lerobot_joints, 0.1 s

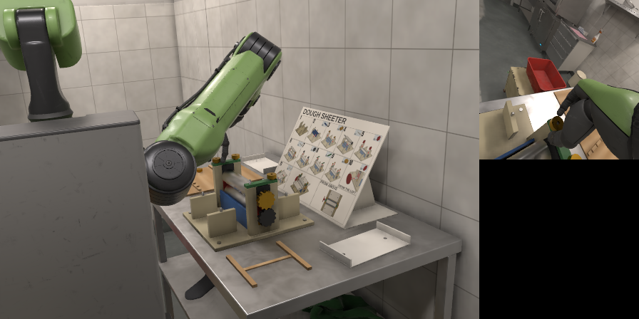R joints -35 134 80 48 101, 544 -386 170, 0 0 -100, 70 71 0, 19, tips 15 22 125, 15 70 125, 6 43 74, -10 40 66. Torso joints 613. Base. Camera -683 -71 533, 91 -29 -28, -32 -95 -6
{"j1.pos": -34.7, "j2.pos": 134.0, "j3.pos": 79.6, "j4.pos": 47.5, "j5.pos": 101.4, "grip.pos": 20, "thumb_x.pos": 15.0, "thumb_y.pos": 22.5, "thumb_z.pos": 124.5, "index_x.pos": 15.1, "index_y.pos": 70.4, "index_z.pos": 125.2, "middle_x.pos": 5.9, "middle_y.pos": 43.1, "middle_z.pos": 74.1, "ring_x.pos": -10.0, "ring_y.pos": 40.2, "ring_z.pos": 66.2, "t1.pos": 612.7, "forward.pos": 0.0, "left.pos": 0.0, "turn_left.pos": 0.0}

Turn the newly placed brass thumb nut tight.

{"j1.pos": -34.8, "j2.pos": 134.1, "j3.pos": 79.5, "j4.pos": 47.6, "j5.pos": 101.4, "grip.pos": 11, "thumb_x.pos": 14.9, "thumb_y.pos": 28.5, "thumb_z.pos": 124.4, "index_x.pos": 15.1, "index_y.pos": 65.8, "index_z.pos": 125.1, "middle_x.pos": 5.7, "middle_y.pos": 43.3, "middle_z.pos": 73.9, "ring_x.pos": -9.9, "ring_y.pos": 40.2, "ring_z.pos": 66.3, "t1.pos": 612.7, "forward.pos": 0.0, "left.pos": 0.0, "turn_left.pos": 0.0}
